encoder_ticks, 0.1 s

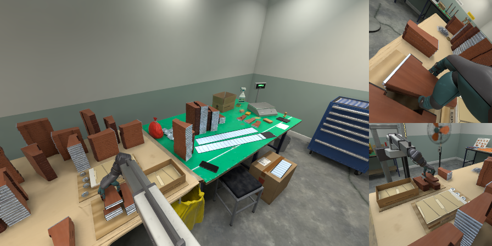R joints 8 84 203 38 -82 -89, 733 21 121, 0 1 -100, 23 97 1, 59, tips 16 10 122, 23 85 123, 6 84 123, -8 29 68, -17 30 59. Torso joints 696. Base. Camera 19 108 904, 63 -62 -48, -70 -71 0
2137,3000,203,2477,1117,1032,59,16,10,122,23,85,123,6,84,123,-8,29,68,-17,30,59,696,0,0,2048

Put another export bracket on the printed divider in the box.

2182,3007,197,2476,1083,1002,45,17,41,115,22,72,123,6,65,119,-8,29,65,-17,31,58,696,0,0,2048
